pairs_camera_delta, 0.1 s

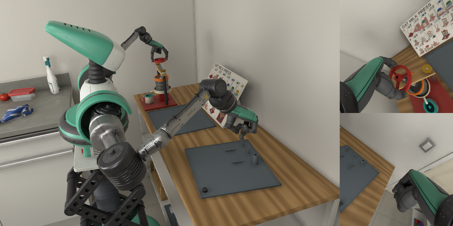R 234 77 911, 8 90 43, 96 -18 20, 0, tips 21 44 80, 17 48 124, 6 44 74, -10 40 66, -23 39 60. L -71 -364 1877, 8 89 44, -94 21 -26, 79, tips 15 -1 124, 24 -95 125, 6 -95 125, -10 -43 56, -22 -42 51. Base. Camera 816, -8 -89 -44

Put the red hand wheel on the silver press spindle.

R: position x=+0 y=+0 z=+0 thumb thumb_x=+0 thumb_y=+0 thumb_z=+0 index index_x=+0 index_y=-1 index_z=+1 middle middle_x=+0 middle_y=+0 middle_z=+0 ring ring_x=+0 ring_y=+0 ring_z=+0 little little_x=+0 little_y=+0 little_z=+0 | L: position x=+1 y=+4 z=+3 rotation rx=+0.0 ry=+0.0 rz=+0.0 grip=-15 thumb thumb_x=+1 thumb_y=-15 thumb_z=+1 index index_x=-1 index_y=+10 index_z=+1 middle middle_x=+0 middle_y=+6 middle_z=+0 ring ring_x=+0 ring_y=+0 ring_z=+0 little little_x=+0 little_y=+0 little_z=+0 | base forward=+0 left=+0 turn_left=+0.0
